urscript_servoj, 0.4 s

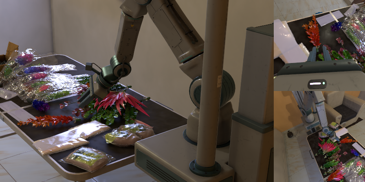R joints -18 36 -11 124 122 33 7, 580 167 87, 51 47 -72, 84 -46 29, 22. Torso joints 422. Camera -850 972 793, 74 -56 -37, -60 -80 1
servoj([-0.3143, 0.6212, -0.1899, 2.1561, 2.1295, 0.5724, 0.1291])
rq_move(204)
set_torso([0.422])

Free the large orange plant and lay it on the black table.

servoj([-0.2594, 0.4856, -0.1671, 2.1902, 1.9254, 0.5115, 0.2957])
